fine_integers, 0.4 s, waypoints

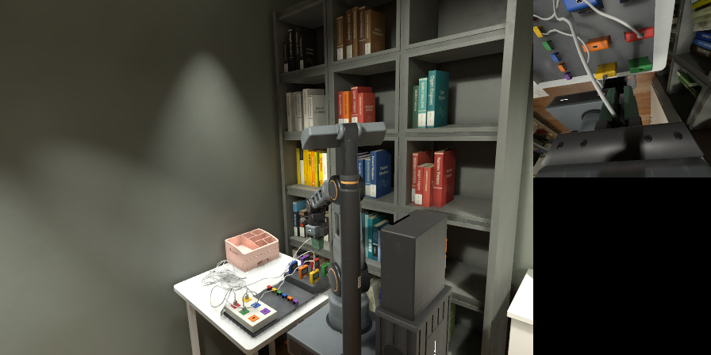R 323 -163 204, -3 0 -100, -1 -100 0, 10. Base. Camera -495 832 762, 74 -65 -18, -67 -74 -6
32258,-16340,20358,-31369,83,491,1007,0,0,0

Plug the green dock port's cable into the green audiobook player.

32137,-20042,16422,-31415,66,29,85,4,0,-5
